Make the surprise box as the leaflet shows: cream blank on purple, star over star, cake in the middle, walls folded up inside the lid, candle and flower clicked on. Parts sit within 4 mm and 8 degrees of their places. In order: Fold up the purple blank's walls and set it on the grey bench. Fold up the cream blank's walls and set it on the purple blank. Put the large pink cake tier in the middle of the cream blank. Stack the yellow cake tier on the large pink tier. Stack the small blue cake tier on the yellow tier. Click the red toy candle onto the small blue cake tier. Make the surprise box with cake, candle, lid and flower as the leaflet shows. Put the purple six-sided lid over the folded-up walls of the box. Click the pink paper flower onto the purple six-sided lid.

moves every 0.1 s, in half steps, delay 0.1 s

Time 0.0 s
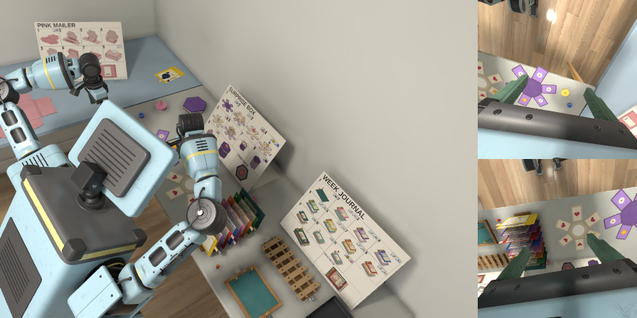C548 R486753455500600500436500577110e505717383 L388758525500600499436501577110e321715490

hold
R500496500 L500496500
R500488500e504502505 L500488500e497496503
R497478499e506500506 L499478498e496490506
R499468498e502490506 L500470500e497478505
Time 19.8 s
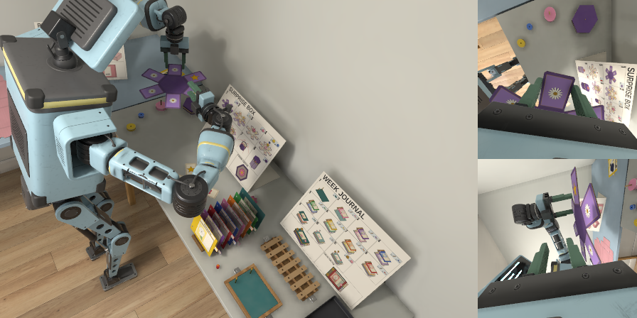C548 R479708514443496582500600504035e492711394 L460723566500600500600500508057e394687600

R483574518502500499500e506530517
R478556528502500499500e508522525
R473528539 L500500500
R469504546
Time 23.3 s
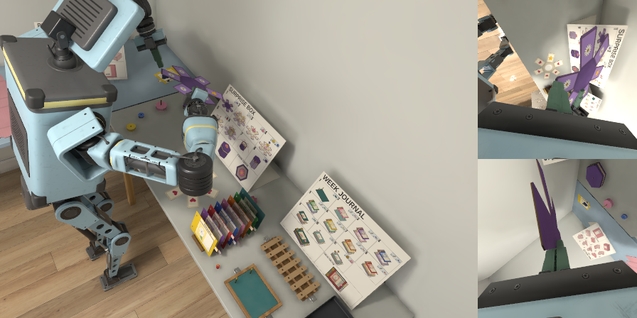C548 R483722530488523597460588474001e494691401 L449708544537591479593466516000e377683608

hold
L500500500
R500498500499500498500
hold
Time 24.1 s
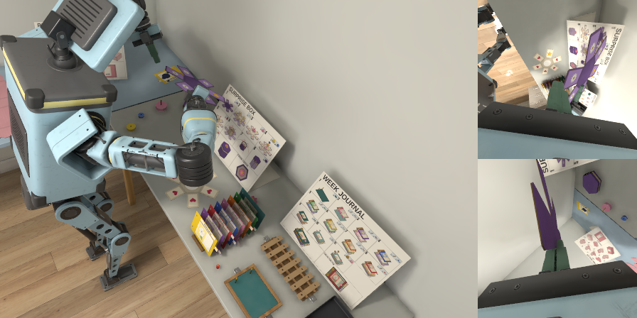C548 R485721530493528596456585472001e493685403 L447706545540589477591464519000e375683610

L540548489506500498500
L544508500
L548464511
L558452516
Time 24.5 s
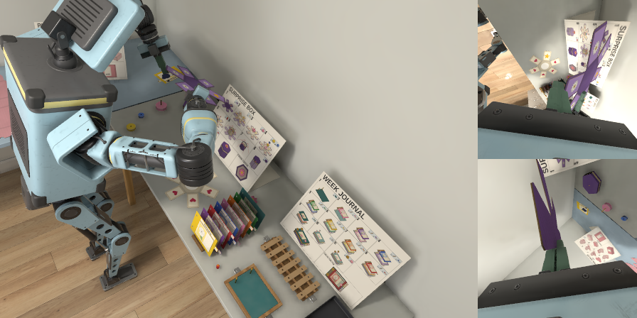C548 R485721530493528596456585472001e493686403 L456714543540589479591463517000e381686608

L568462515
L575480511
L578500506500500500500
L573524499
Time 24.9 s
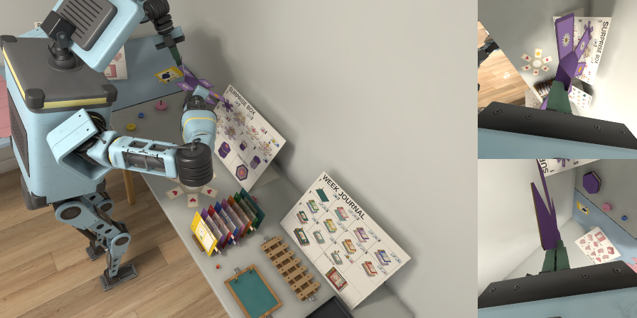C548 R485721530493528596456585472001e493686403 L470706546540589479591463517000e390683602

L565540493
L553554489
L537562485
L521554487
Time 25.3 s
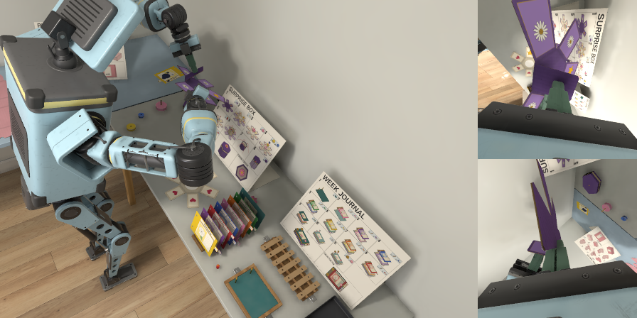C548 R485721530493528596456585472001e493685403 L485714545540589479591463516000e399687596

L508538491e504512501
L500522494e499504503
hold
hold
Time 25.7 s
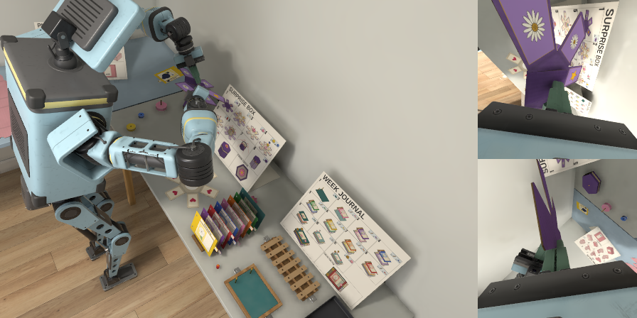C548 R485722530493528596456585472001e493685403 L487723543540589479591463517000e401690595

hold
L502502499
hold
hold
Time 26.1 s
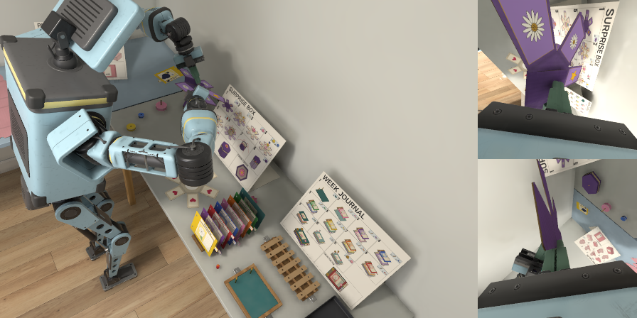C548 R485721530493528596456585472001e493685403 L487723543540589479591463517000e401690595

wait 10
L501498502
L506482506
R500500500 L514464510
L520444516
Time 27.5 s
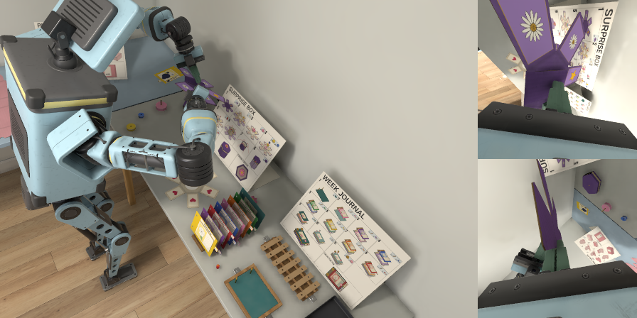C548 R485721530493528596456585472001e493685403 L488721544540589479591463517000e401689595

L525432519
L522440516
L515456514
L507478508
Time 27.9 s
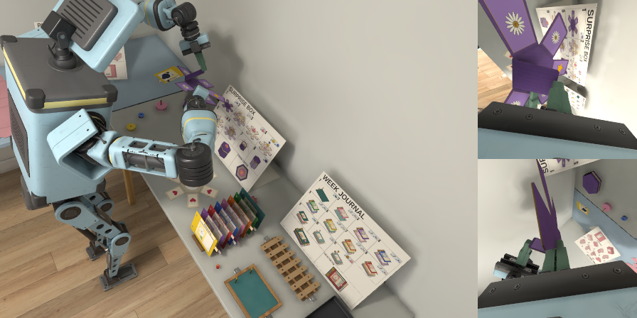C548 R485721530493528596456585472001e493686403 L493708547540589480591463517000e404683590

L503492503500500500500
hold
hold
hold
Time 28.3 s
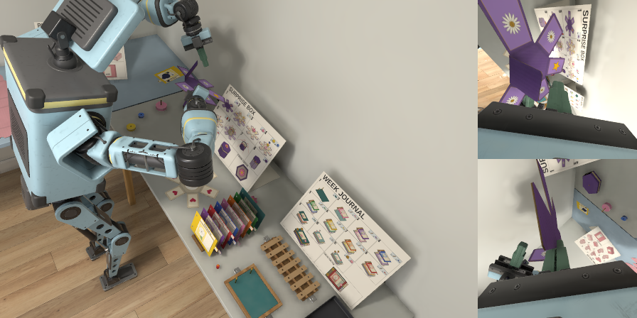C548 R485721530493528596456585472001e493686403 L494705548540589479591463517000e405682589

hold
hold
L485500501
L471498501499500498500
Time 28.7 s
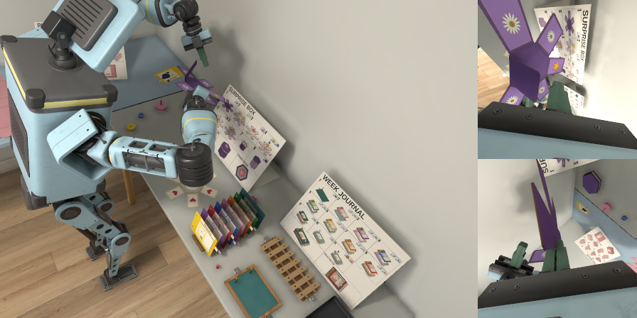C548 R485721530493528596456585472001e493686403 L494705548540589479591463517000e405682589

L461490503
L456486502
L463484502
L471486501
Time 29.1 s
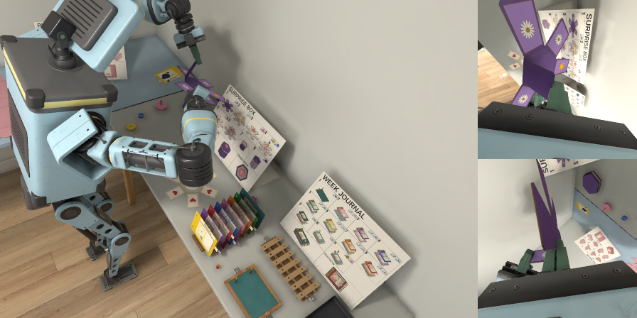C548 R485721530493528596456585472001e493686403 L486703548541589479591462517000e399682594

R502500499 L485476507499504498500
R503498497502498499500 L491466516496510495500
R506496487504492499500 L465472527488526489500
R508494480506488498500 L434492537481544481500
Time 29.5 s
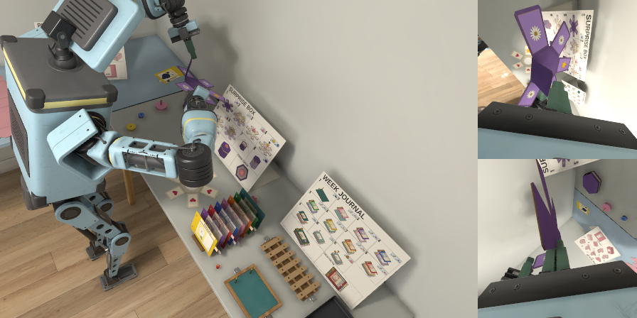C548 R485721530492527596457586472001e493686403 L482698550542588477591460514000e396680597

R510492480507488496500 L431532546477554476500
R512492479509488495500 L443566551477558474500
R514494478509486497500 L451580550477556476500
R512494479508488497500 L456574544480552479500
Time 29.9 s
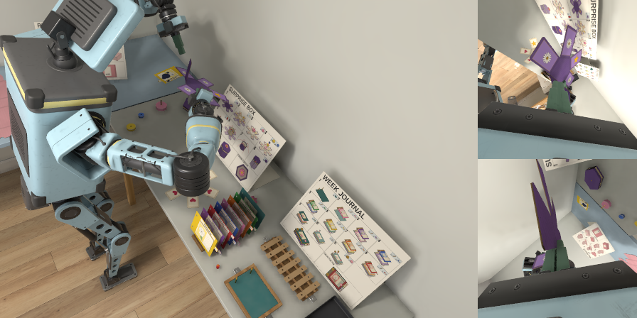C548 R488720525484522596462588473001e492690397 L468704559540575447583446488000e381698610

R509494484506492498500 L463556534487540485500
R505496490504494499500 L474538523492528490500
R502498493502496499500 L487520513496514495500
R501500497
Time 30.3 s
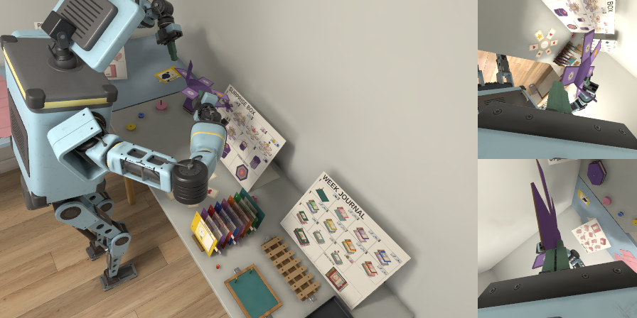C548 R490718522478518596465590475001e491694394 L460716567529563428569434470000e373712613

L500500500500500500500
hold
L499502498
L506514485
L513526468
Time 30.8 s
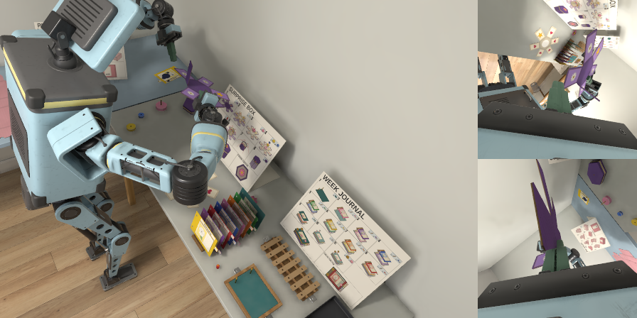C548 R490718521477518596465590475001e491694394 L459717567528563427568434470000e373713613

L519538449498502501500
L525540441
L534502461
L540452487500500500500
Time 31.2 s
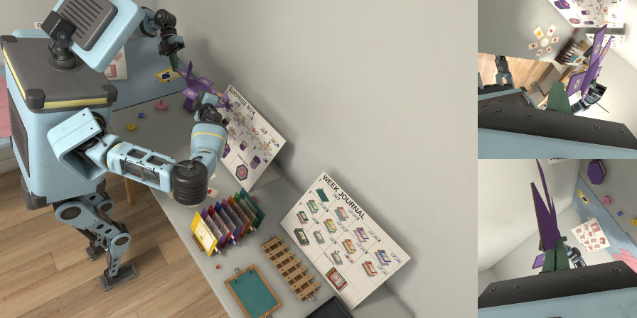C548 R490718521477518596465590475001e491694394 L463725557527562427568434469000e377717611

L544434494
L549440484
L555452469
L559468457500500500500
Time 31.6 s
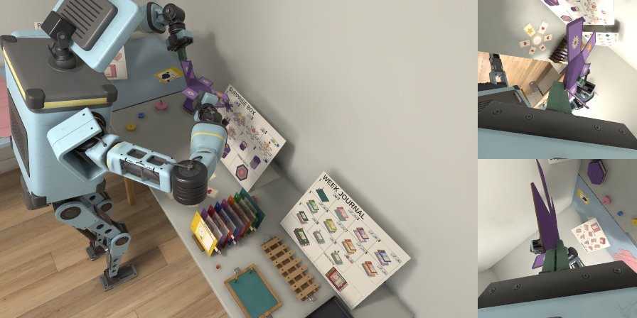C548 R490718521477518596465590475001e491694394 L473713554527562427569434469000e388710606

L556490446
L549508439
L539526439
L527538442
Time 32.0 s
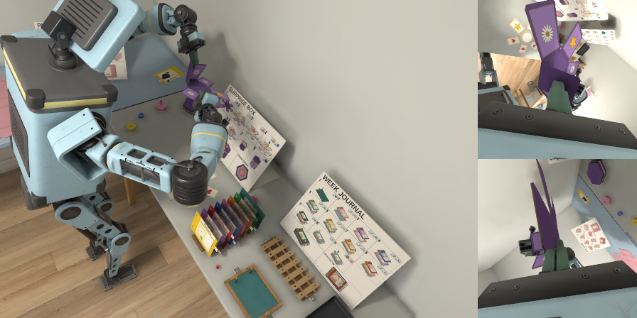C548 R490718521477518596465590475001e491694394 L485710543527563427569434469000e401706598

L515540457
L505530471
L501518485498500501500
hold
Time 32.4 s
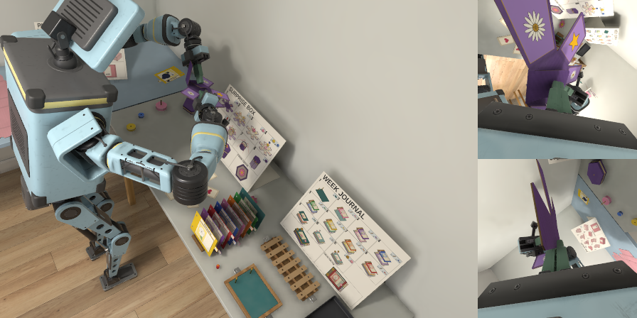C548 R490718521477518596465590475001e491694394 L489718533527563427568434469000e404710594

hold
hold
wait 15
L500500500
L504484505
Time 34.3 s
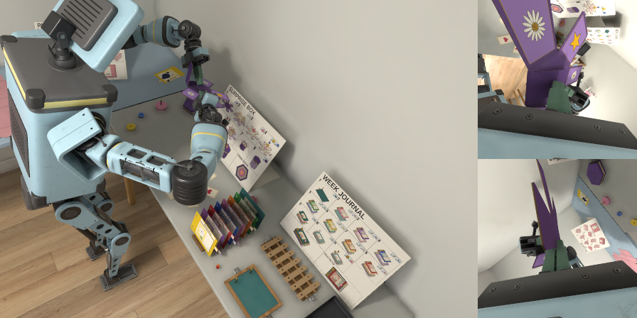C548 R490719521477518596465590474001e491694394 L489718532527562426569434469000e404710594

L511464513
L518442521
L521432525
L518440521
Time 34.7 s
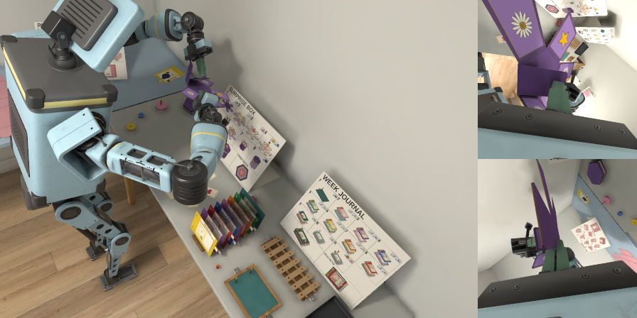C548 R490718521477518596465590475001e491694394 L492709536527562426569434469000e406705592

L511458515
L505478509
hold
hold
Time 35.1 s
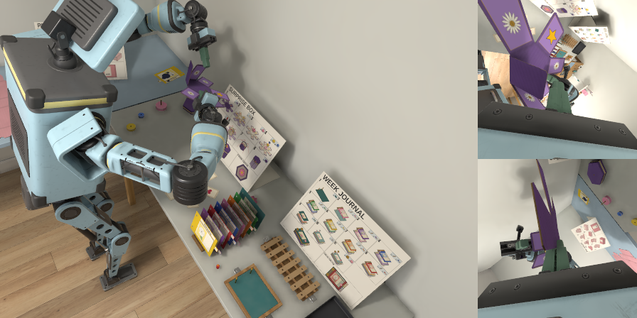C548 R490718521477518596465590475001e491694394 L494701539527562427569434469000e409698588

hold
hold
hold
hold
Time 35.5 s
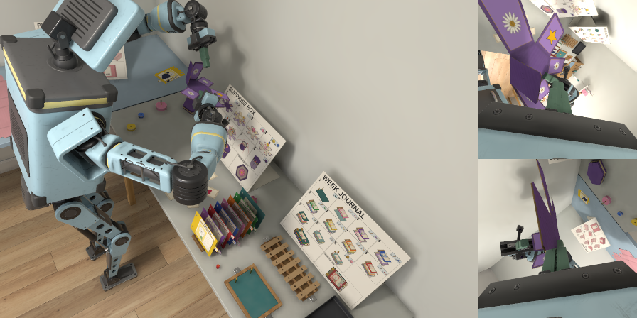C548 R490718521477518596465590475001e491694394 L494701539527562427569434469000e409698588

hold
L488502515502500499500
L474504530
L470504535
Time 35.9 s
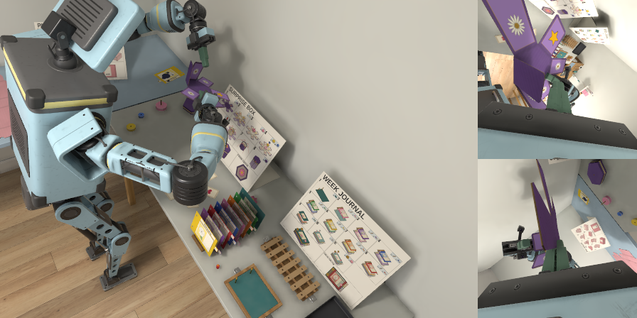C548 R490718521477518596465590475001e491694394 L493701541527563427569434469000e408698590

L473498532499500498500
R501500502501498496500 L484482527501502496500
R501500502503496491500 L490472527503504491500
R502500506510490480500 L471478539504508475500
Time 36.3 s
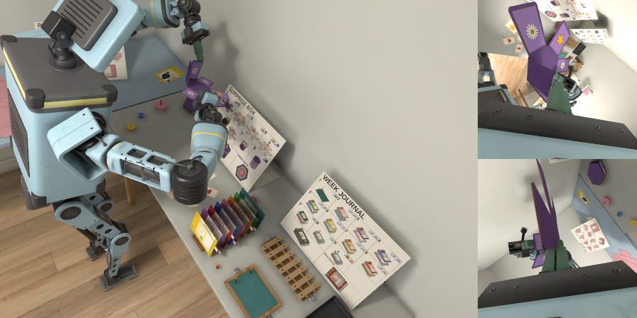C548 R490718522476518595467591475001e491694394 L488699548528562427566432468000e403699595

R501500510516482465500 L445494556507514458500
R499500517521474451500 L438520567515520442500
R501498521527468441500 L446540565526526432500
R505498522529466435500 L469550559536530431500
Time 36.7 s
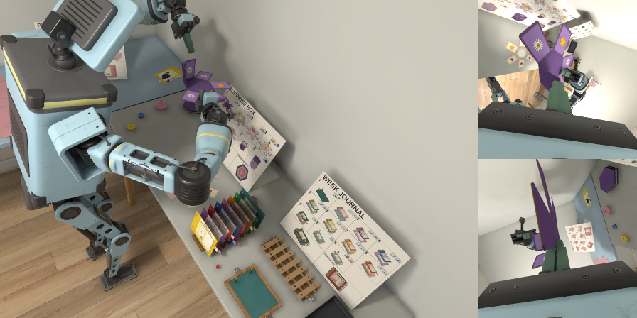C548 R490718524466514593500599485001e493699397 L477700560540557428534418454000e390706605

R507496521528466434500 L490546558543530433500
R507496521528466434500 L499534566551526439500
R505494522528468438500 L501520573556522446500
R502494518521474451500 L498506564547516459500
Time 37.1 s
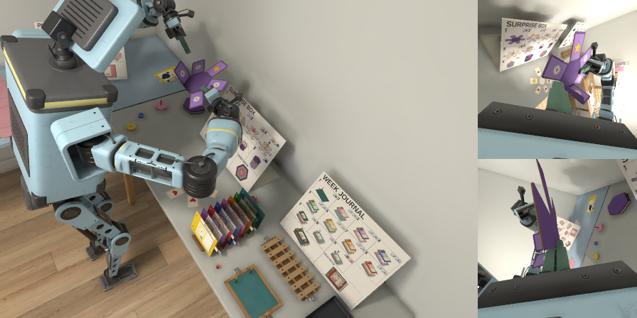C548 R491717529449515585548587514001e497704407 L474709574553558438483435426000e378715611

R500496513516482465500 L497498549535510473500
R500496506509490482500 L500496525519504487500
hold
R502500499 L500502500500500500500
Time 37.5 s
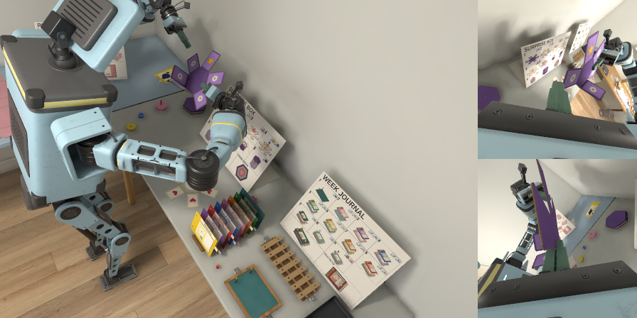C548 R491716532443518580563572529001e499705414 L474709583559561447468457415000e374715613

hold
hold
L511512488
L525526475500502500500
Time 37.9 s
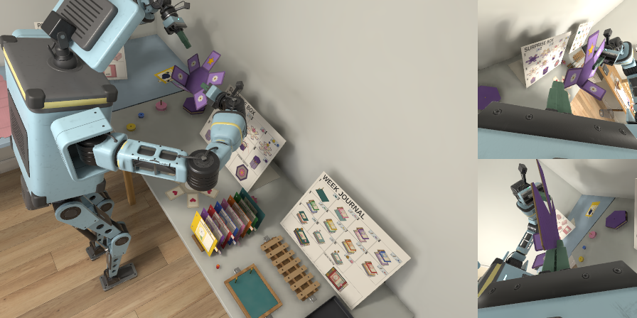C548 R491716532443518580563572528001e499705414 L474709582559561447468457415000e374715613

L537542460500504500500
L539542451499504498500
L507510451
L470468455
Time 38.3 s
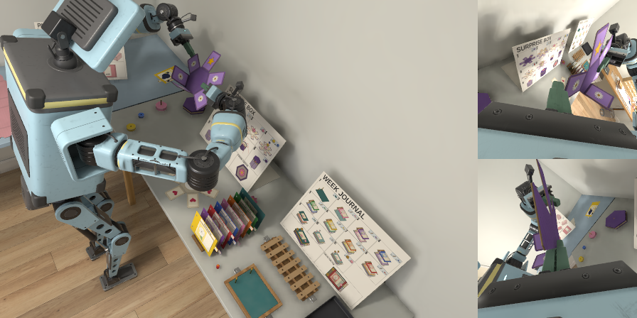C548 R492717531443518580563572528001e499705414 L481717573558560445466457417000e379719610

L456452451
L463458441
L478470429
L493484422
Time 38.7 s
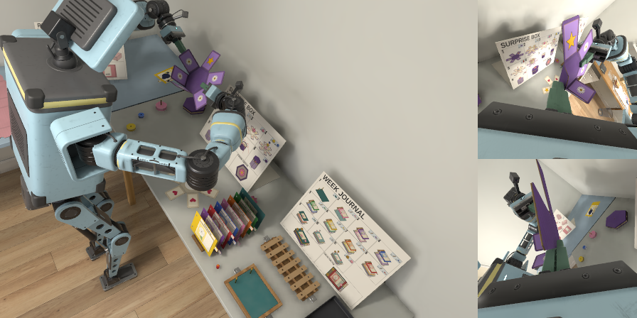C548 R491716531443518580563572528001e499705414 L473708561559560446466457416000e377716611

L508502422
L520518426
L532532437
L539540451
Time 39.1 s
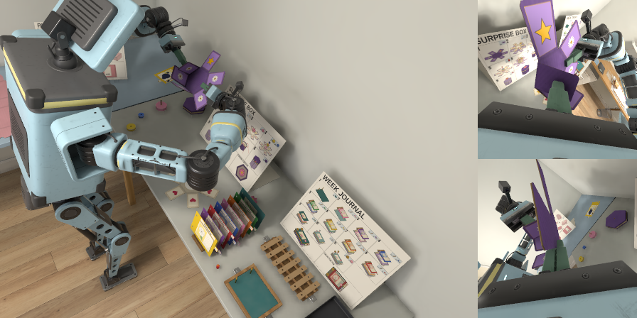C548 R491716531443518580563572528001e499705414 L476710544558560446466457416000e384715608

L536538469
L528530484e517506488
L515516495
hold
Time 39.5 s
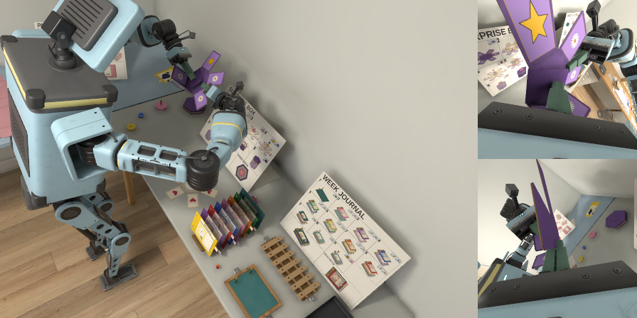C548 R492716531443518580563572528001e499705414 L483717539558560446466457416000e390718604

hold
hold
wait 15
L497498499
L486486496
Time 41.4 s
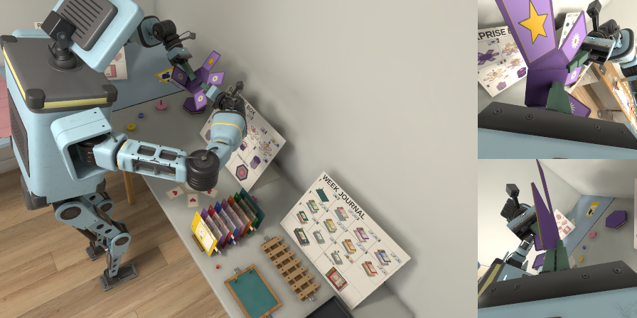C548 R491716531443518580563572528001e499705414 L483717539558560446466457416000e390718604

L473468494
L458452489
L449444487
L456452489
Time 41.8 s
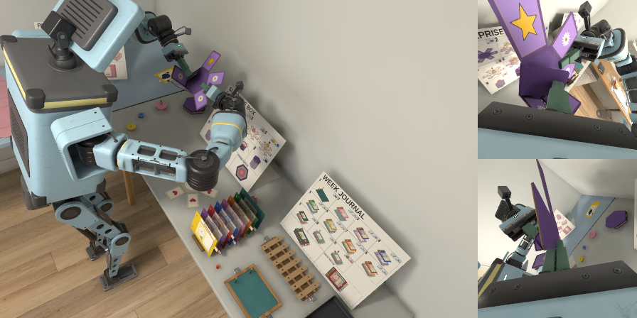C548 R492716531443518580563572528001e499705414 L477711537559560446466457416000e388714606

L468466492
L484484497
R500500500 L496494499
hold
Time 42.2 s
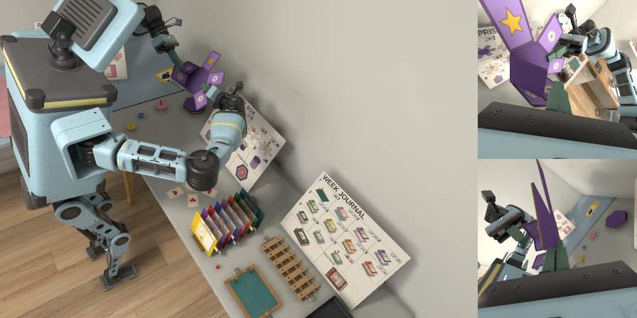C548 R491716531443518580563572528001e499705414 L470703535559560446466457416000e386710607

hold
hold
hold
hold
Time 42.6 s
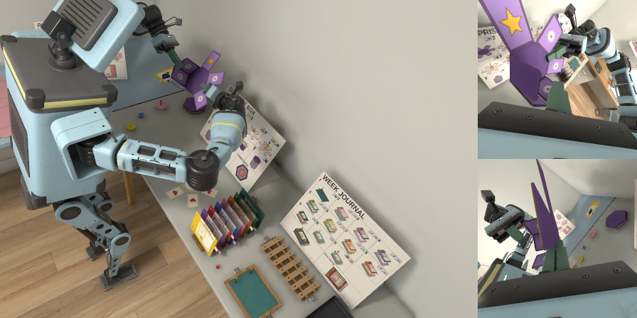C548 R491716531443518580563572528001e499705414 L470703535559560446466457416000e386710607

L504502520500502500500
L504502539
L498498545
L492494540502500499500
